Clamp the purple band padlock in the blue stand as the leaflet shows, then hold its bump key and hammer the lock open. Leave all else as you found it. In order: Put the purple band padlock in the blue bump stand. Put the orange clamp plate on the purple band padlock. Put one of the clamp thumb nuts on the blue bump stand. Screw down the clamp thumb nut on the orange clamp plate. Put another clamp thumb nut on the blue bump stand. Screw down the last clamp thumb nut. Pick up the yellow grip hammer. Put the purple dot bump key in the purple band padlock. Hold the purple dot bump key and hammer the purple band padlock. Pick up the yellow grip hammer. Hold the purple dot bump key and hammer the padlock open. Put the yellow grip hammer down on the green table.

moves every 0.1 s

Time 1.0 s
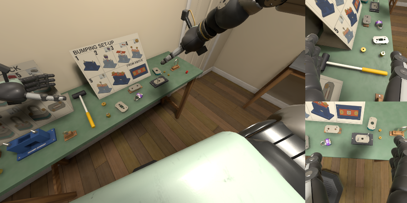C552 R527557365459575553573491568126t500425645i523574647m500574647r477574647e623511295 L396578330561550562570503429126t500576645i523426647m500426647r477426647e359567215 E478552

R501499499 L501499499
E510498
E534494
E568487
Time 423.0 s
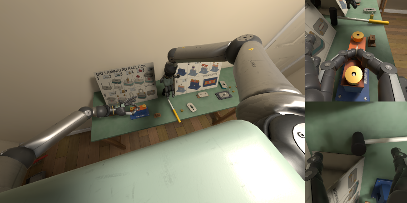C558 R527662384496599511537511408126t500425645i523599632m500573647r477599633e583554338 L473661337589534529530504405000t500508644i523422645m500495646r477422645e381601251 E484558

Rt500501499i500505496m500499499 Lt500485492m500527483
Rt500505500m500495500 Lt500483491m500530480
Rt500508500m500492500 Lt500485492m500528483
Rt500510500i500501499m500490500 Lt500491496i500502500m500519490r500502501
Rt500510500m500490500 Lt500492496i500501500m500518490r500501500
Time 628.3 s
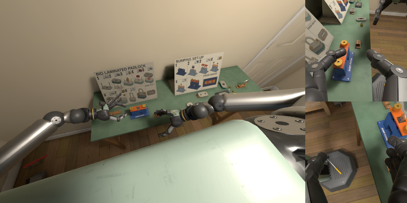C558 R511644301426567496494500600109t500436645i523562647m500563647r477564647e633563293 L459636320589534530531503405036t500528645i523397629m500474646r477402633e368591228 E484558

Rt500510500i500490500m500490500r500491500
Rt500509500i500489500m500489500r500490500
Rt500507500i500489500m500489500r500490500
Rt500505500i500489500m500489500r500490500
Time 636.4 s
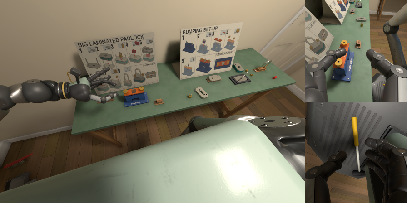C558 R514742239498600498572500431034t500473645i523524646m500525646r477525646e561627293 L459585320589534530531503405036t500528645i523397629m500474646r477402633e361574230 E484558

R501518499e501520501 Le499516505
R501517500e501519502 Le499515505
R501517500e502519502 Le499515505
R500515500e502518502 L502499499e499515505
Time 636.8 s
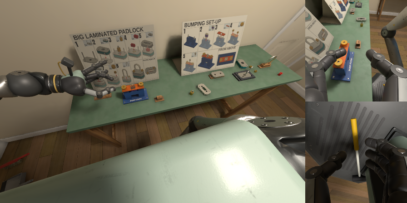C558 R515741239498600498572500431034t500473645i523524646m500525646r477525646e561627293 L459576320589534530531503405036t500528645i523397629m500474646r477402633e360572232 E484558

R500514499e501516501 Le500513505
R500513500e500513501 Le500511504
R500511499e500511500 Le500509504
R500511500e500510500 L501500499e500508503
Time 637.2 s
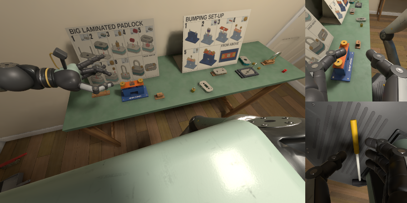C558 R515740239498600498572500431034t500473645i523524646m500525646r477525646e561627293 L459570320589534530531503405036t500528645i523397629m500474646r477402633e360570234 E484558

R501509499e500508500 Le500507503
R501507500e500506501
R500505500e500505501
R500504500e500504500
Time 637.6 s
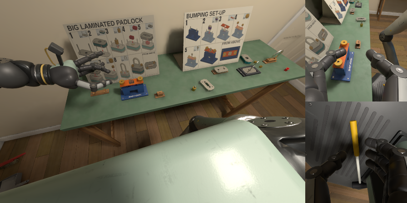C558 R515740239498600498572500431034t500473645i523524646m500525646r477525646e561627293 L459567320589534530531503405036t500528645i523397629m500474646r477402633e360569235 E484558

hold
hold
hold
hold
hold
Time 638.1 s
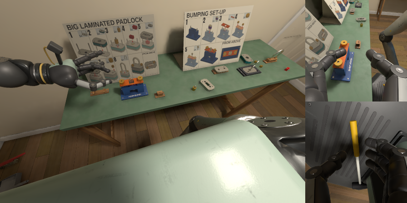C558 R515740239498600498572500431034t500473645i523524646m500525646r477525646e561627293 L459566320589534530531503405036t500528645i523397629m500474646r477402633e360569235 E484558

hold
hold
hold
hold
hold
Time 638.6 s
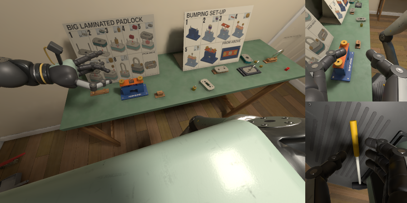C558 R515740239498600498572500431034t500473645i523524646m500525646r477525646e561627293 L459566320589534530531503405036t500528645i523397629m500474646r477402633e360569235 E484558

hold
hold
hold
hold
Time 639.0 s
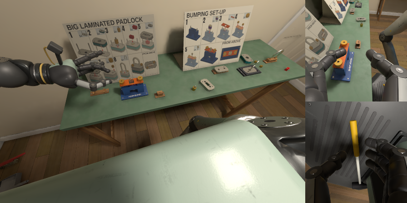C558 R515740239498600498572500431034t500473645i523524646m500525646r477525646e561627293 L459566320589534530531503405036t500528645i523397629m500474646r477402633e360569235 E484558

hold
hold
hold
hold
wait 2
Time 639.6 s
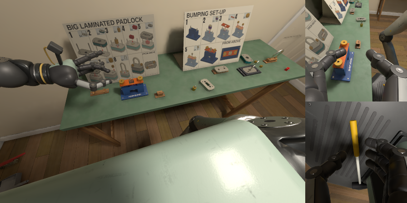C558 R515740239498600498572500431034t500473645i523524646m500525646r477525646e561627293 L459566320589534530531503405036t500528645i523397629m500474646r477402633e360569235 E484558

hold
hold
hold
hold
hold
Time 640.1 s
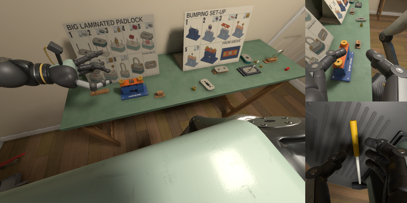C558 R515740239498600498572500431034t500473645i523524646m500525646r477525646e561627293 L459566320589534530531503405036t500528645i523397629m500474646r477402633e360569235 E484558

hold
hold
hold
hold
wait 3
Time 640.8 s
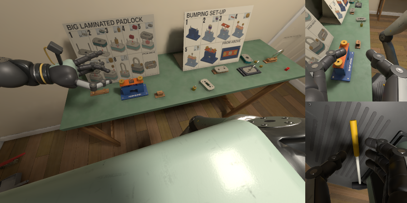C558 R515740239498600498572500431034t500473645i523524646m500525646r477525646e561627293 L459566320589534530531503405036t500528645i523397629m500474646r477402633e360569235 E484558

hold
hold
hold
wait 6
R496507496500499501500t500502500i500499500m500499500r500499500
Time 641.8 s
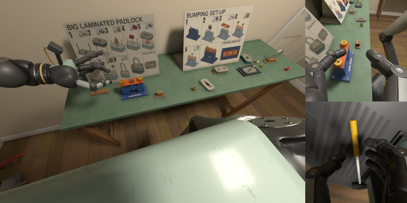C558 R515740239498600498572500431034t500473645i523524646m500525646r477525646e561627293 L459566320589534530531503405036t500528645i523397629m500474646r477402633e360569235 E484558

R492515492t500505500i500496500m500495500r500496500
R489521488500499500500t500505500
R487523488500499500500t500505500i500496500m500495500r500496500
R488522490t500505500i500496500m500496500r500496500
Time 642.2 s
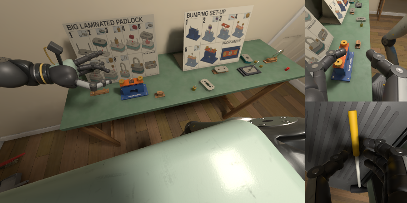C558 R510749235497600497573500432024t500478645i523521646m500520646r477521646e554630286 L459566320589534530531503405036t500528645i523397629m500474646r477402633e360569235 E484558

R492519493500499500500i500496500m500497500r500496500e490506480
R495516495t500503499i500499500m500499500r500499500e496505482
R499512497t500507497i500497499m500496499r500497499e499504487
R500507499t500501500i500499500m500499500r500499500e499502493
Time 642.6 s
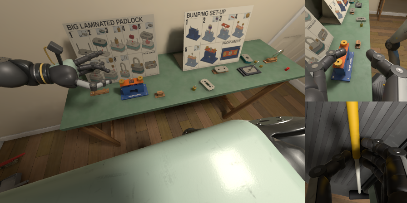C558 R507756233498600497574500433017t500482644i523518646m500517646r477518646e551632278 L459566320589534530531503405036t500528645i523397629m500474646r477402633e360569235 E484558

Rt500502500m500499500
Rt500504499i500498500m500498500r500498500
Rt500498501i500500501m500501501r500499501
Rm500501500
hold
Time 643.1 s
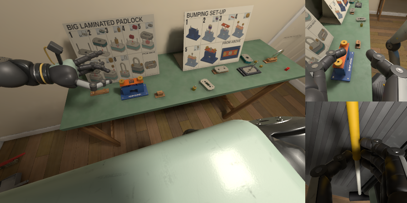C558 R507757233498600497574500433015t500483644i523517647m500516647r477517647e551632278 L459566320589534530531503405036t500528645i523397629m500474646r477402633e360569235 E484558

R501500500
hold
hold
R501500500
hold
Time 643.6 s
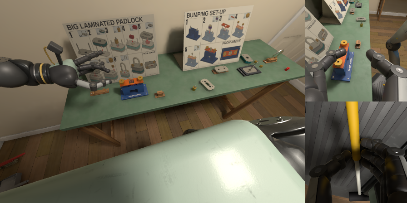C558 R508757233498600497574500433017t500482645i523517647m500517646r477517647e551632278 L459566320589534530531503405036t500528645i523397629m500474646r477402633e360569235 E484558

hold
hold
hold
hold
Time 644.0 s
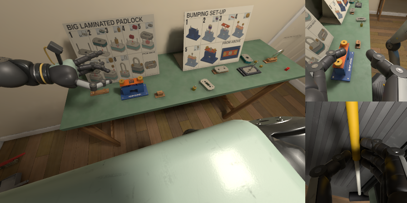C558 R508757233498600497574500433017t500482645i523517647m500517646r477517647e551632278 L459566320589534530531503405036t500528645i523397629m500474646r477402633e360569235 E484558

hold
hold
hold
R500502501
R500504502
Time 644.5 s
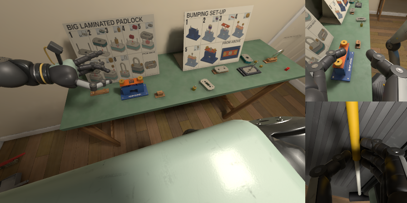C558 R508757233498600497574500433017t500482645i523517647m500517646r477517647e551632277 L459566320589534530531503405036t500528645i523397629m500474646r477402633e360569235 E484558

R501505501
R501506500
hold
hold
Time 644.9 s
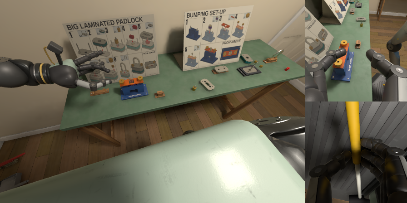C558 R508759233498600497574500433017t500482645i523517647m500517646r477517647e550633276 L459566320589534530531503405036t500528645i523397629m500474646r477402633e360569235 E484558

hold
Rt500502500i500497499m500499500r500497499
Rt500505500i500494499m500496500r500494499
Ri500494500r500494500
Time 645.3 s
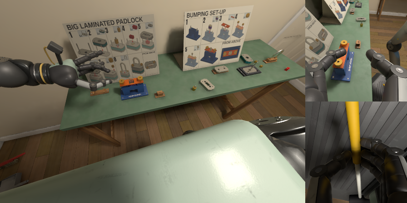C558 R508759233498600497574500433015t500483645i523515647m500516646r477514646e550633276 L459566320589534530531503405036t500528645i523397629m500474646r477402633e360569235 E484558

Rt500505500i500495500m500496500
Rt500500499i500501500m500496500r500501500
Rt500500499m500495500
Rt500503499i500497499m500500499r500497499
Rt500507498i500495499m500499499r500495499
Rt500508498
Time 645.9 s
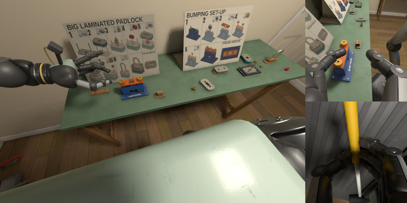C558 R508759233498600497574500433010t500485645i523513647m500513646r477512647e550633276 L459566320589534530531503405036t500528645i523397629m500474646r477402633e360569235 E484558

Rm500497499
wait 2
R499501506
R497501511
R497500515
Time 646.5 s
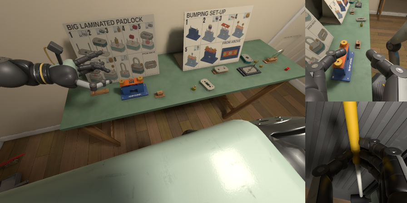C558 R507759235497600497574500433009t500486645i523513647m500513646r477512647e550632277 L459566320589534530531503405036t500528645i523397629m500474646r477402633e360569235 E484558

R499500516
R501501515
R504501515t500505498i500495498r500495498
R508501515
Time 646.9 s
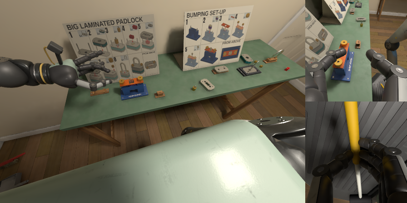C558 R506759241497600497574500433008t500486645i523513647m500512646r477512647e551632280 L459566320589534530531503405036t500528645i523397629m500474646r477402633e360569235 E484558

R511501514
R512502514
R513502514501500500500
R513502513
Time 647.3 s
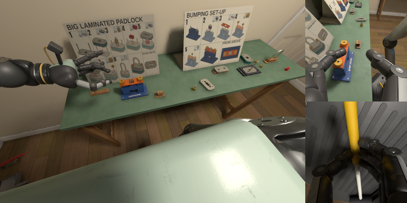C558 R510759246497600497574500433008t500486645i523512647m500512646r477511646e554630285 L459566320589534530531503405036t500528645i523397629m500474646r477402633e360569235 E484558

R513503512
R512502511
R512502511
R508502507
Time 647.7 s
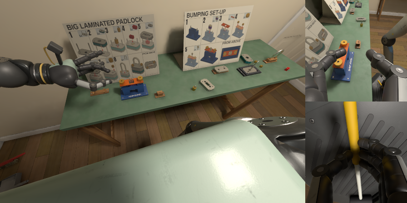C558 R514759251497600497574500433008t500486645i523512646m500512646r477511646e557629288 L459566320589534530531503405036t500528645i523397629m500474646r477402633e360569235 E484558

hold
R502502501
hold
R503502501
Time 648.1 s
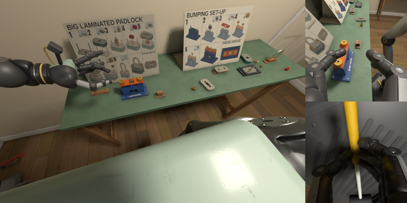C558 R515759251497600497574500433008t500486645i523512646m500512646r477511646e557629288 L459566320589534530531503405036t500528645i523397629m500474646r477402633e360569235 E484558

R507502505500501500500
R513501510500503500500
R516501514501504500500
R518502515501503500500i500498499m500499500
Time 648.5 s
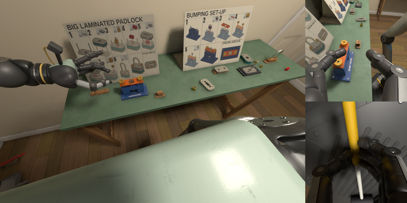C558 R518759254497600497572501430008t500486645i523511646m500512646r477512646e561628290 L459566320589534530531503405036t500528645i523397629m500474646r477402633e360569235 E484558

R519502515500503500500
R519502515500504499500
R519502515501504499500e515497503
R518502515501504500500e518497500
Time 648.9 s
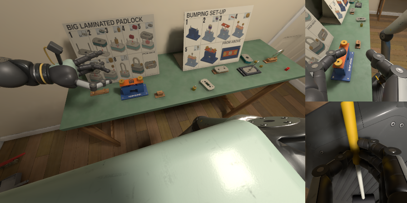C558 R525759260497600497568500427008t500486645i523511646m500512646r477512647e567626293 L459566320589534530531503405036t500528645i523397629m500474646r477402633e360569235 E484558

R519502515500504500500e518497501
R518502515500504500500
R518502516501504499500
R518502515501504499500
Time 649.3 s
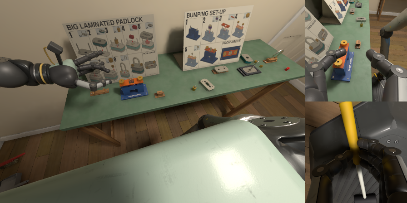C558 R532759266497600497564500423008t500486645i523511646m500512646r477513647e573624294 L459566320589534530531503405036t500528645i523397629m500474646r477402633e360569235 E484558

R516502513501503500500i500500501r500494498
R514502511501503500500
R509502507i500498500
hold
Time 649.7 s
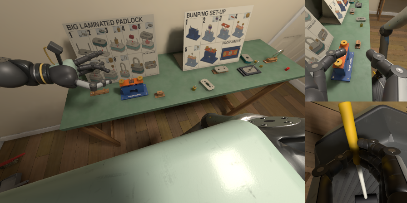C558 R537759270496600498561500421008t500486645i523511646m500512646r477513647e577623296 L459566320589534530531503405036t500528645i523397629m500474646r477402633e360569235 E484558

hold
R501501500t500505499i500498499r500492498
Rt500504499m500499500r500494498
Rt500501500i500499500r500498500
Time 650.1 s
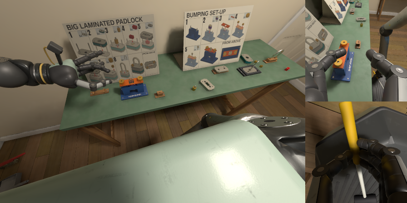C558 R537759271497600498561501421009t500485645i523510646m500512646r477512647e577623296 L459566320589534530531503405036t500528645i523397629m500474646r477402633e360569235 E484558

Rt500500499i500501500m500501500r500501500
Rt500499500r500502500
Ri500501500m500502500
Rt500499500i500502500m500502500r500502500
Rt500496500i500504500m500504500r500504500
Rt500492500i500510500m500507500r500508500
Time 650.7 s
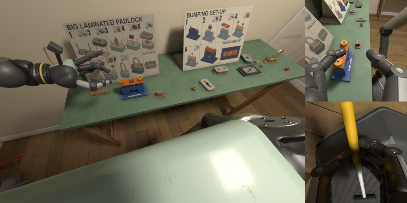C558 R537759271497600498561501421015t500483645i523514646m500515646r477517647e577623295 L459566320589534530531503405036t500528645i523397629m500474646r477402633e360569235 E484558

Rt500487499i500512500m500510500r500510499
Rt500487499i500512500m500511500r500510499
Rt500489500i500511500m500511500r500510500
Rt500494500
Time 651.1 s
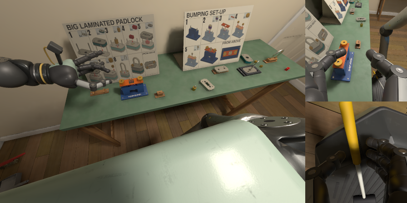C558 R537760271497600498561501421040t500470645i523528646m500528646r477528646e576623295 L459566320589534530531503405036t500528645i523397629m500474646r477402633e360569235 E484558

hold
Rr500501500
hold
hold
R500498500
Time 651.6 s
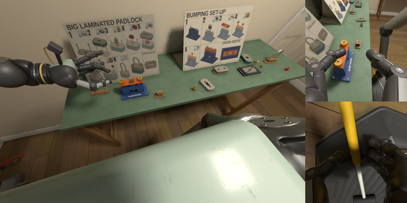C558 R537760270497600498561501421045t500468645i523531646m500531646r477530647e576623295 L459566320589534530531503405036t500528645i523397629m500474646r477402633e360569235 E484558

R500489499
R498480498500503500500
R492481491499511500500
R485487483499519500500
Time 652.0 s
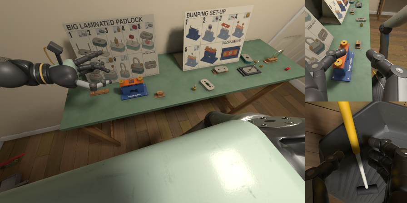C558 R534753268496600498552500415045t500468645i523531646m500531646r477530647e580621297 L459566320589534530531503405036t500528645i523397629m500474646r477402633e360569235 E484558

R480493476500525499500
R476496472500530499500
R474497470499532499500
R474498471499533499500
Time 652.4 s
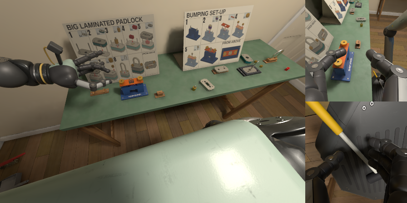C558 R524751256497600498510498400045t500468645i523531646m500531646r477530647e580626287 L459566320589534530531503405036t500528645i523397629m500474646r477402633e360569235 E484558

R474498471500533499500
R474498471500532500500
R475497472500531500500
R476497473499530499500
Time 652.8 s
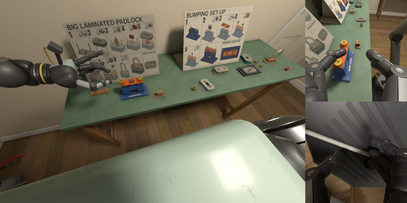C558 R512750244498600498462498408045t500468645i523531646m500531646r477530647e577631273 L459566320589534530531503405036t500528645i523397629m500474646r477402633e360569235 E484558

R479498476499526499500
R482499479500522500500
R485499483500519500500
R487499486500516500500
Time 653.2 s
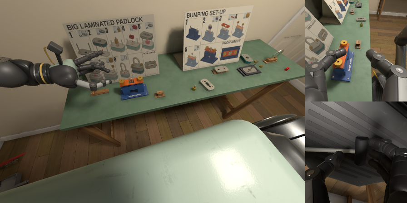C558 R505749235498600498434497425045t500468645i523531646m500531646r477530647e572634261 L459566320589534530531503405036t500528645i523397629m500474646r477402633e360569235 E484558

R492504491500510500500
R496508494500505500500
R499506498
hold
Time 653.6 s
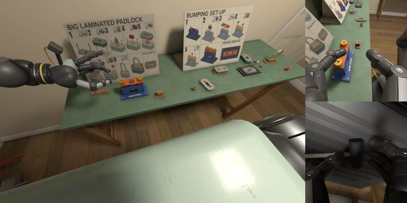C558 R503752233498600498429498430045t500468645i523531646m500531646r477530647e569635257 L459566320589534530531503405036t500528645i523397629m500474646r477402633e360569236 E484558

hold
R500500500
R499501500
R497505502500501500500
R495510505
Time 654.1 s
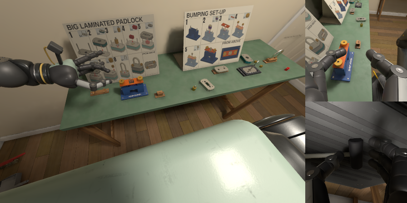C558 R502753234498600498428497430045t500468645i523531646m500531646r477530647e567635257 L459566320589534530531503405036t500528645i523397629m500474646r477402633e360569236 E484558

R495514505500501500500
R496514504500501500500
R497511502
R499508501
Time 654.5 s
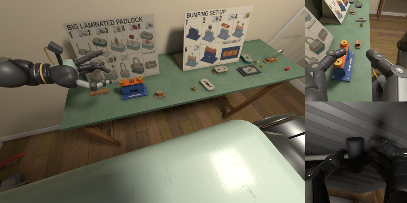C558 R500759235498600498427498431045t500468645i523531646m500531646r477530647e561635256 L459566320589534530531503405036t500528645i523397629m500474646r477402633e360569235 E484558

R500505501
hold
Rt500500501
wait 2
Rt500501500i500499500m500499500r500499500
Rt500505500i500495500m500496500r500495500
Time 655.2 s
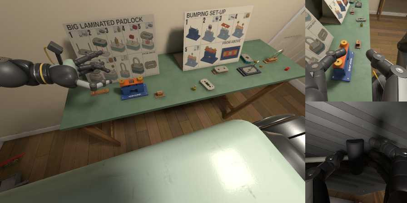C558 R500760236498600498427498431044t500468645i523531646m500531646r477530647e560635255 L459566320589534530531503405036t500528645i523397629m500474646r477402633e360569236 E484558

Rt500506500m500495500
Ri500495500r500495500
Rt500506500i500495500m500495500r500495500
Rt500506500i500495500m500496500r500495500
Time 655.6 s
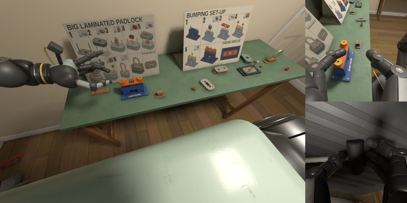C558 R500760236498600498427498431033t500474645i523525646m500525646r477524647e560635255 L459566320589534530531503405036t500528645i523397629m500474646r477402633e360569236 E484558

Rt500506500i500496500m500496500r500495500
Rt500501500i500496500m500496500r500495500
Ri500501500m500496500r500495500
Ri500501500m500496500r500500499
Rt500502499i500499500m500501500r500499500
Rt500508497i500496499m500498499r500496499
Rt500514495i500493498m500495498r500493498
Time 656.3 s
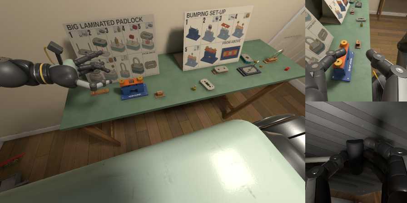C558 R500760236498600498427497431025t500478645i523521646m500520646r477519647e560635255 L459566320589534530531503405036t500528645i523397629m500474646r477402633e360569236 E484558

Rt500518494i500491498m500492498r500490497
Rt500514495i500493498m500493498r500492497
Rt500508498i500495499m500496499r500494499
Rt500504499i500497499m500498499r500496499
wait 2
R501495500
R501490500
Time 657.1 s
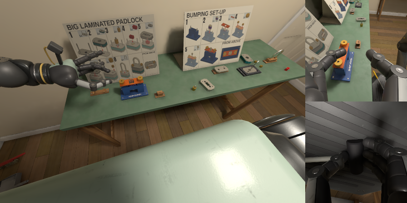C558 R500759236498600498427498431023t500479645i523520646m500519646r477518646e561635256 L459566320589534530531503405036t500528645i523397629m500474646r477402633e360569236 E484558

R501488500i500498500m500499500
R501488500t500504499i500499500m500499500
R500488500t500504499i500498500m500498500r500499500
R500489500t500500501i500499501m500500501r500499501
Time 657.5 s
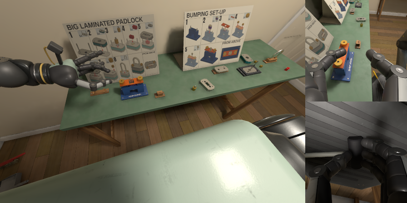C558 R501754236498600498427498431016t500484643i523518646m500518645r477515646e566635257 L459566320589534530531503405036t500528645i523397629m500474646r477402633e360569235 E484558

R500489500t500501502i500497501m500498501r500497501
R501489500t500501502i500496501m500497501r500497501
Rt500503501i500495500m500496500r500495500
Rt500505500i500494500m500495500r500495500
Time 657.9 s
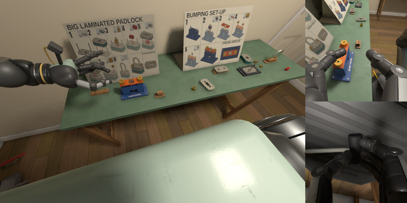C558 R501750236498600498427497431013t500485645i523514647m500515646r477512647e569635258 L459566320589534530531503405036t500528645i523397629m500474646r477402633e360569235 E484558

R500499500t500505500i500494500m500495500r500495500
Rt500505500i500495500m500496500r500495500
Rt500505500i500494500m500495500r500495500
Rt500505500i500495500m500495500
